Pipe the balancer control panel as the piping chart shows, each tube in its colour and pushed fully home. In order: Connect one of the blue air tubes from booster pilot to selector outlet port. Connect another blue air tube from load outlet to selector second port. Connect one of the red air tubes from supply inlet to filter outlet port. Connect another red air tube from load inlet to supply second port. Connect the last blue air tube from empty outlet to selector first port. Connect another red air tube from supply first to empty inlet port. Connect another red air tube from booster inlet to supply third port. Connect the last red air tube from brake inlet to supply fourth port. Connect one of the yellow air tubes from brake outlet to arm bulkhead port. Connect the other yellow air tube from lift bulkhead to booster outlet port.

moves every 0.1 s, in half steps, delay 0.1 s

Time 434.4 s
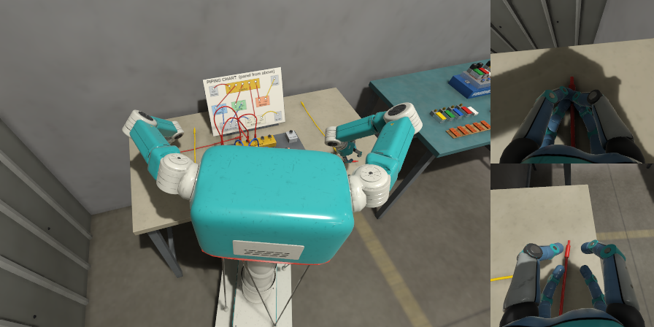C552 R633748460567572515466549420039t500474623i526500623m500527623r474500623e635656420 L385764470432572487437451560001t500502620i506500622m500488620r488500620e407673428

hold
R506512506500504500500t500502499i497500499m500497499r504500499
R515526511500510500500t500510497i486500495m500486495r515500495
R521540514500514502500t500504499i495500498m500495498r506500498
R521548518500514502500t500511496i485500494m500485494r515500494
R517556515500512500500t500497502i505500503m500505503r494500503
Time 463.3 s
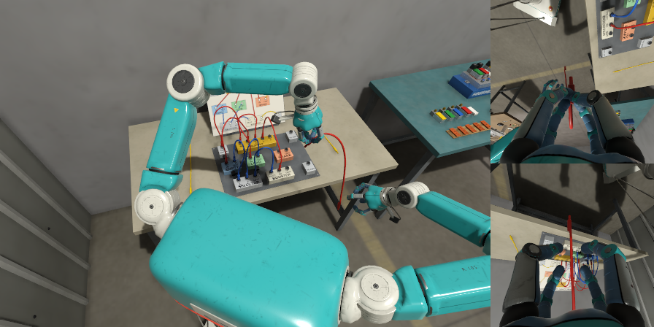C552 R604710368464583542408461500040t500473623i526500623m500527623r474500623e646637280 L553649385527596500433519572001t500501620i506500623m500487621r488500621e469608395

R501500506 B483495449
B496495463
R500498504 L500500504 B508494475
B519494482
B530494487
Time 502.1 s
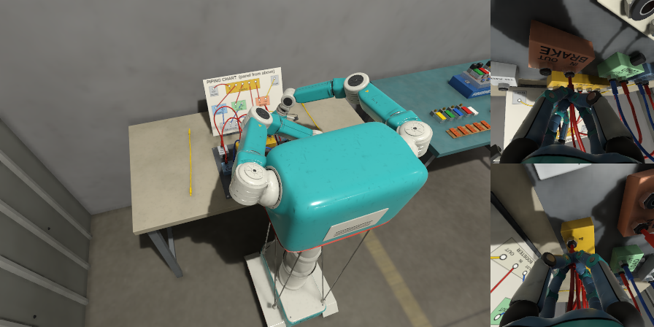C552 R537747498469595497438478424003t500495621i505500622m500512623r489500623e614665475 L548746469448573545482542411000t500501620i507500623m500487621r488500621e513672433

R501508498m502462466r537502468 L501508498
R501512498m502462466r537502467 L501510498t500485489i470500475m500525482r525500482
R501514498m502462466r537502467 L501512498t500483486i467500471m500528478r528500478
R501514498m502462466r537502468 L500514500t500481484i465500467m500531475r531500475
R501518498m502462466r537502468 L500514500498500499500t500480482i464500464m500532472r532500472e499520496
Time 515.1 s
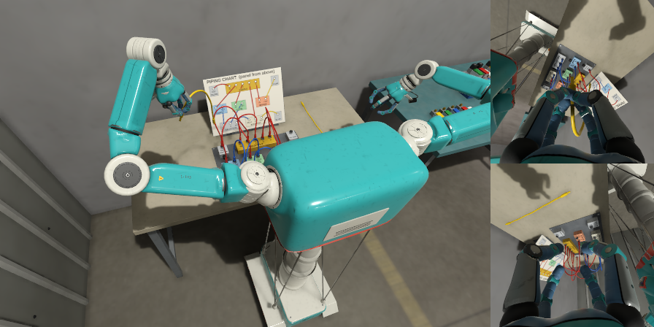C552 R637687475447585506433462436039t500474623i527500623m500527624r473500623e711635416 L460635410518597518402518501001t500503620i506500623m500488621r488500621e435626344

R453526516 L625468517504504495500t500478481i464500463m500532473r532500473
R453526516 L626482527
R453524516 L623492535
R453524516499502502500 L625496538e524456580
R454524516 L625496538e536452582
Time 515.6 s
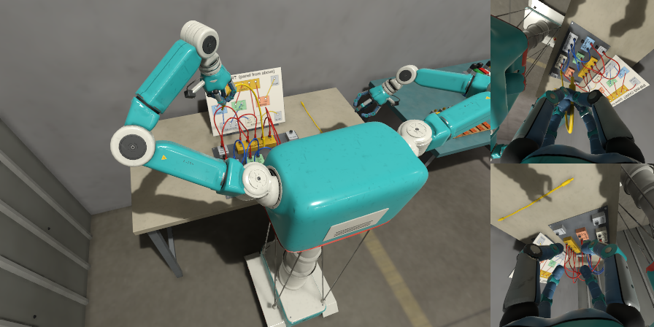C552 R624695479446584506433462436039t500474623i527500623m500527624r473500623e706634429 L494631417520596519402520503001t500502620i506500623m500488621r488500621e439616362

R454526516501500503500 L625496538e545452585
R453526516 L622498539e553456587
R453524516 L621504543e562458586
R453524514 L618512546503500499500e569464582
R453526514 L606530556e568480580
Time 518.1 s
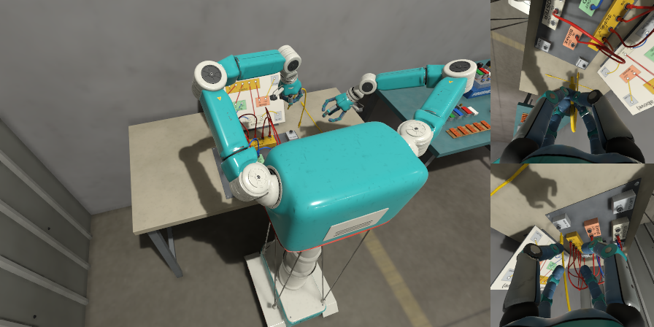C552 R598710489445583506434461436039t500474623i527500623m500527624r473500623e688638457 L549673466521596519402520504001t500502620i506500623m500488621r488500621e476619418

hold
hold
hold
hold
hold
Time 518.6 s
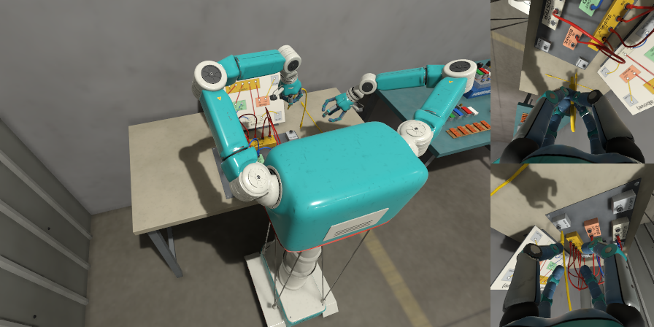C552 R598710489445583506434461436039t500474623i527500623m500527624r473500623e688638457 L549673466520596519402520504001t500502620i506500623m500488621r488500621e476619418

hold
hold
hold
hold
hold
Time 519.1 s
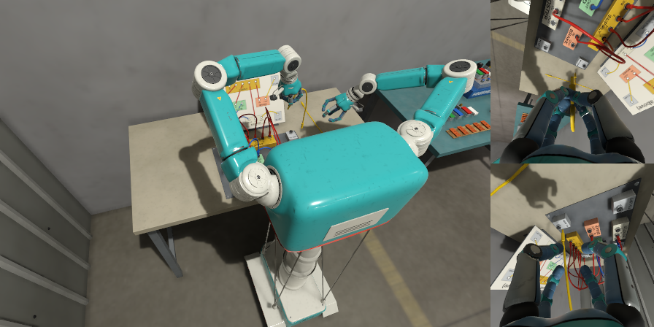C552 R598710489445583506434461436039t500474623i527500623m500527624r473500623e688638457 L549673466520596519402520504001t500502620i506500623m500488621r488500621e476619418

hold
hold
hold
hold
hold
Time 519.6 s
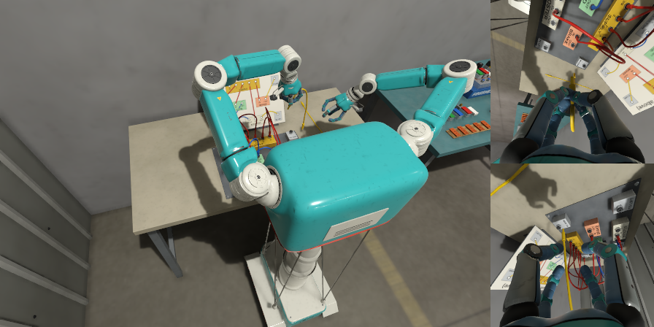C552 R598710489445583506434461436039t500474623i527500623m500527624r473500623e688638457 L549673466520596519402520504001t500502620i506500623m500488621r488500621e476619418

hold
hold
hold
hold
hold
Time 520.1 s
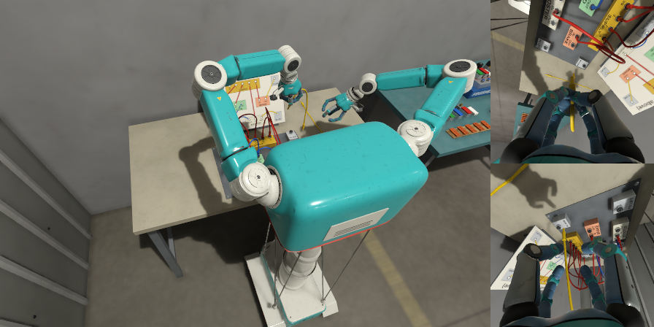C552 R598710489445583506434461436039t500474623i527500623m500527624r473500623e688638457 L549673466520596519402520504001t500502620i506500623m500488621r488500621e476619418

hold
hold
hold
hold
hold
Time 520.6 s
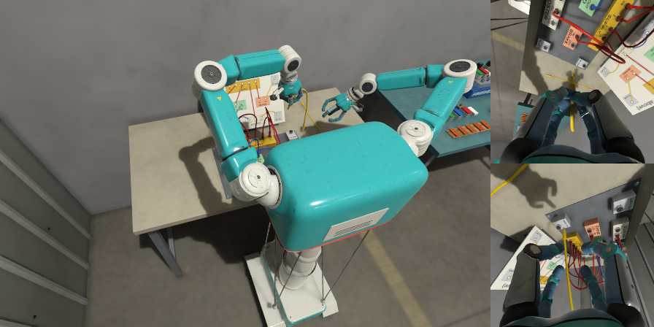C552 R598710489445583506434461436039t500474623i527500623m500527624r473500623e688638457 L549673466520596519402520504001t500502620i506500623m500488621r488500621e476619418

hold
hold
hold
hold
hold
hold
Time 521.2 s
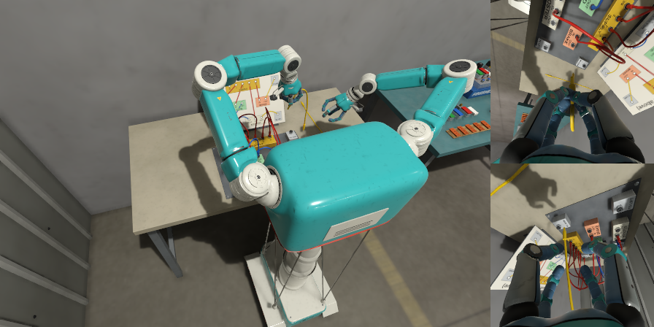C552 R598710489445583506434461436039t500474623i527500623m500527624r473500623e688638457 L549673466520596519402520504001t500502620i506500623m500488621r488500621e476619418

hold
hold
hold
hold
hold
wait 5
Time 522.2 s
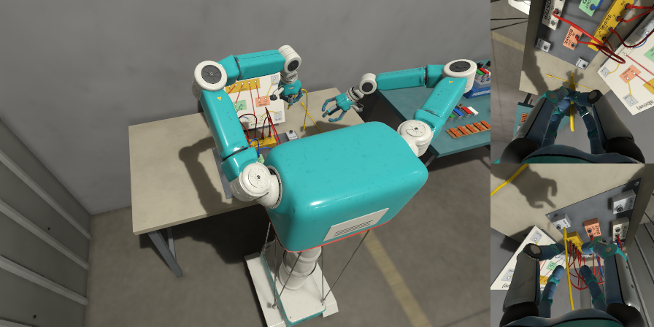C552 R598710489445583506434461436039t500474623i527500623m500527624r473500623e688638457 L549673466520596519402520504001t500502620i506500623m500488621r488500621e476619418

hold
hold
hold
hold
hold
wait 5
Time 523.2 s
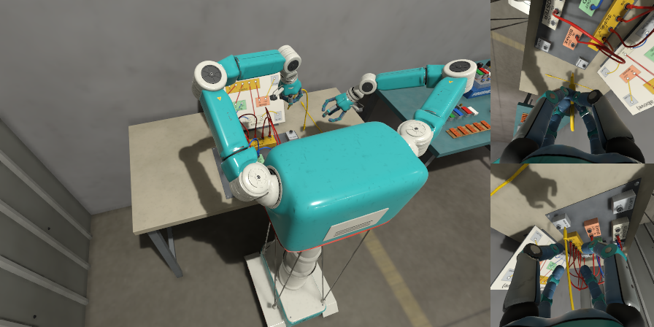C552 R598710489445583506434461436039t500474623i527500623m500527624r473500623e688638457 L549673466520596519402520504001t500502620i506500623m500488621r488500621e476619418

hold
hold
hold
hold
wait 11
R492516504502502501500m500498499r501500499
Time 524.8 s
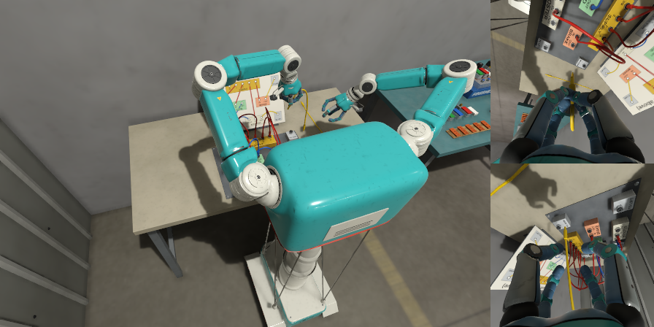C552 R598710489445583506434461436039t500474623i527500623m500527624r473500623e688638457 L549673466520596519402520504001t500502620i506500623m500488621r488500621e476619418

R484536509504504499500t500507498i489500497m500488496r512500496
R477556513504504499500t500503500i497500500m500497500r503500500e463514534
R472566516505504497500t500507497i490500496m500489496r510500496e455520540
R466568518507504498500t500515493i479500490m500479489r521500490
R463566517507506498500t500498501i503500501m500503501r497500501
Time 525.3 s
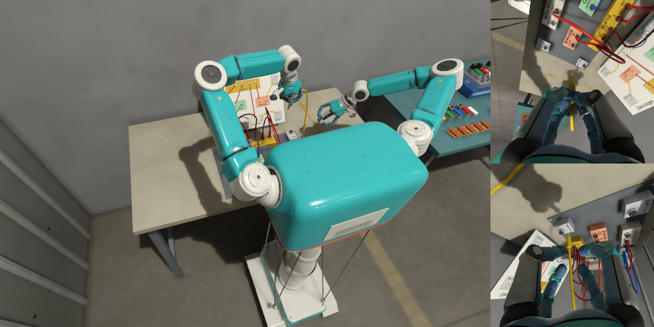C552 R592724492446583511432464436024t500480621i519500620m500517621r482500620e679643466 L549673466520596519402520504001t500502620i506500623m500488621r488500621e476619418

R451556515i509500504r491500504
R441540512504502499500i513500506
R451520509
R470508502m500503501r497500501
R487498500
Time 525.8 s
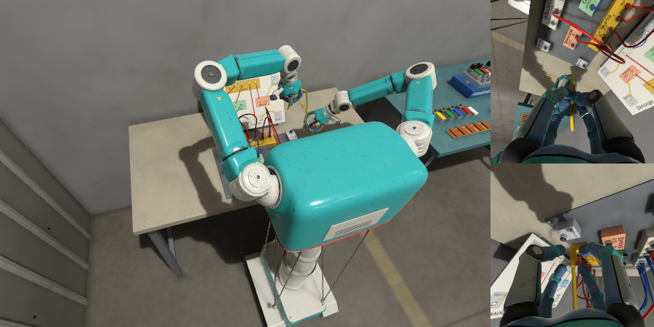C552 R580735496447583515430467437032t500477623i523500623m500522623r478500622e666651473 L549673466521596519402520504001t500502620i506500623m500488621r488500621e476619418

hold
hold
hold
R501498498
hold
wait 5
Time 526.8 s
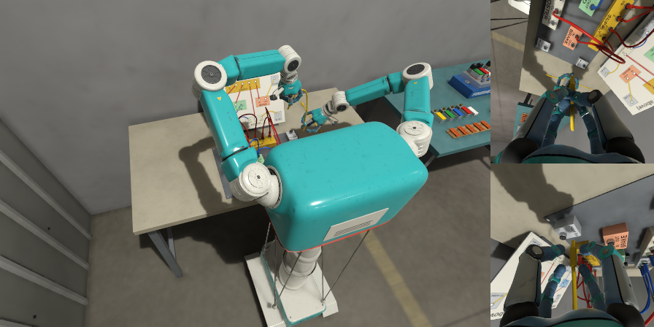C552 R579736496447583515430467437033t500477623i523500623m500523623r477500623e666652473 L549673466520596519402520504001t500502620i506500623m500488621r488500621e476619418

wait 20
Ri499500500m500499500
R499498497t500504500i495500500m500495500r504500500
R497500497498500499500
Rt500504500i495500500m500495500r505500500
Rt500504500i495500500m500495500r505500500
R501498498t500504500i495500500m500495500r505500500
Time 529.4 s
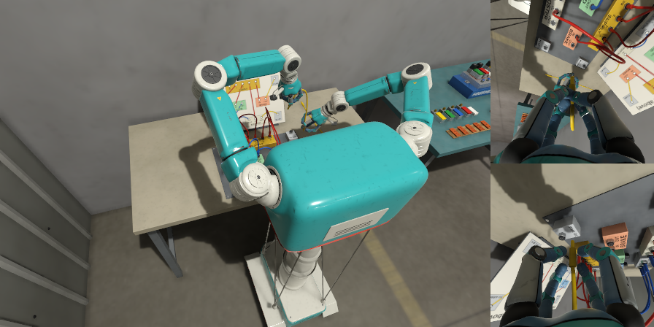C552 R578736496447584515430467437024t500481623i518500623m500518623r481500623e665652474 L549673466521596519402520504001t500502620i506500623m500488621r488500621e476619418

Rt500504500i495500500m500495500r505500500
Rt500504500i495500500m500495500r505500500
Rt500504500i494500500m500495500r505500500
Rt500504500i494500500m500495500r505500500
Rt500505500i494500500m500494500r505500500
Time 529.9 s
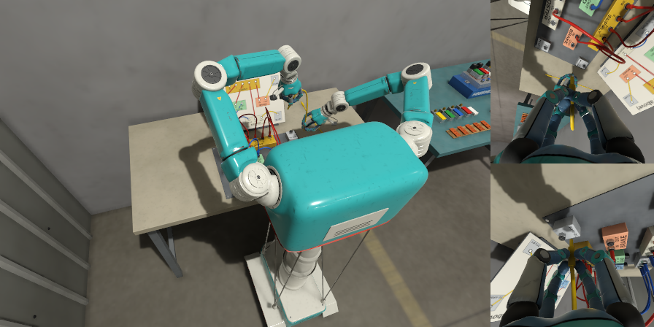C552 R578736496447584515430467437011t500487623i512500624m500512624r487500623e665652474 L549673466520596519402520504001t500502620i506500623m500488621r488500621e476619418

Rt500505498i491500496m500492496r508500496
Rt500515490i476500483m500476483r524500484
Rt500524482i465500468m500466469r535500470
Rt500526479i464500464m500464465r536500466
Rt500524481i465500466m500465467
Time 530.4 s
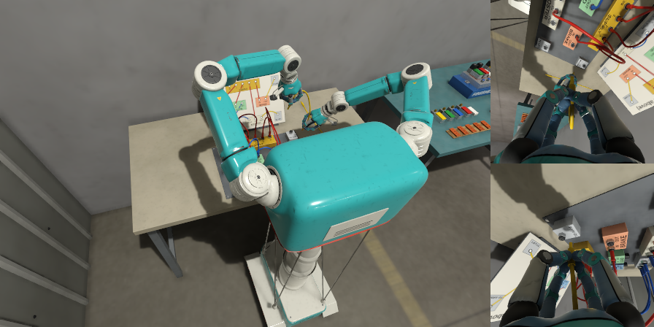C552 R578736496447584515430467437004t500490622i508500623m500508622r490500622e665652474 L549673466520596519402520504001t500502620i506500623m500488621r488500621e476619418

Rm500466468r535500468
hold
hold
hold
hold
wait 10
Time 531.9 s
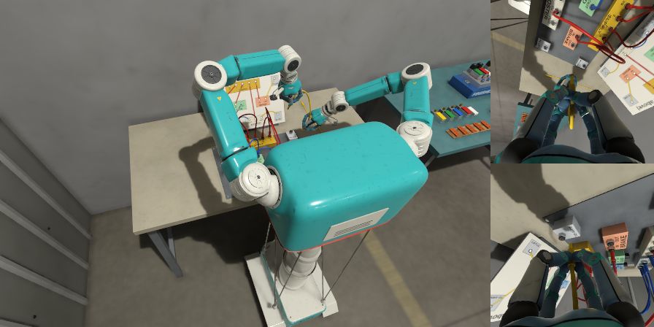C552 R578736496447584515430467437004t500491622i508500623m500508622r490500622e665652474 L549673466520596519402520504001t500502620i506500623m500488621r488500621e476619418

hold
hold
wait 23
Rm499466467r535500467
Rm499466467
Rm499466468
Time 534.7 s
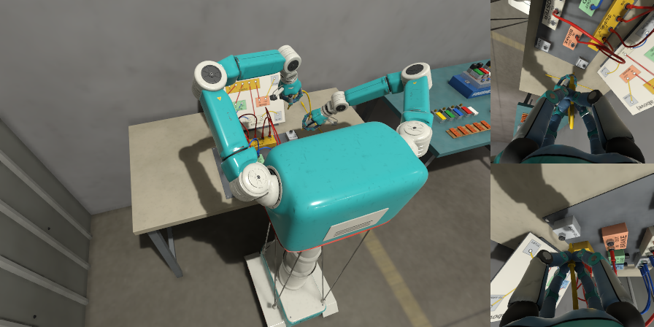C552 R578736496447584515430467437004t500491622i508500623m500508622r490500622e665652474 L549673466520596519402520504001t500502620i506500623m500488621r488500621e476619418

Rm499466468r535500468
Rm499466468
Rm499466468
Rm499466468
R499490504499502497500m499466468 L506516502503490497500
R494480511497504495500m499466468 L513542506509476492500
R489470520494508492500m499466468 L518570510514464490500
R485464525494510487500i465500466m498466468 L522592516519454487500e526508517
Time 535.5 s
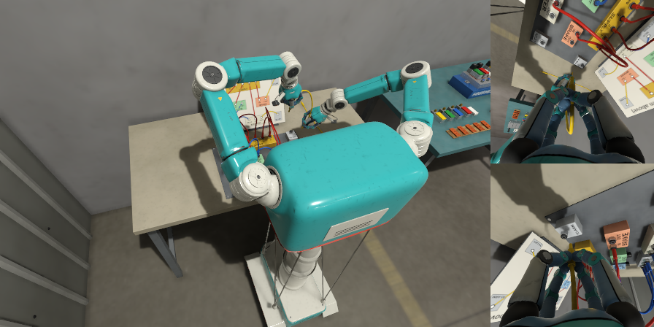C552 R577733498451586514427468440004t500491622i508500623m500508622r490500622e663649474 L551682468521594528404525489001t500502620i506500623m500488621r488500621e477620420

R481468525492512487500t499523482m498466468 L525602515523448489500i470500475m500524483r524500483e542512525
R478482522490512486500t499523482m498466468 L524602510525446489500t500482486i467500471m500528479r527500479e555522531
R472502516488512485500t499523482m498466468 L519604506524448491500t500480483i465500466m500530475r530500475
R466516514490512486500t499523482m498466468 L514606503525448494500t500479482i463500463m500532473r532500473
R467528510490514486500t499523482m498466468 L511608499527446496500t500482485i467500469m500529478r528500478
